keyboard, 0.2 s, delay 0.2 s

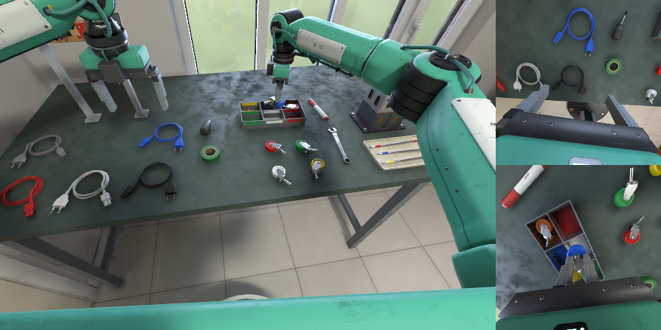R 105 403 643, 0 100 -1, -16 -1 -99, 20. L -255 287 422, 0 100 0, 100 0 4, 110. Camera 513, 0 77 64, 100 0 0

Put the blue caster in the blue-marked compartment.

R> a3 f14 w15 q6 x5
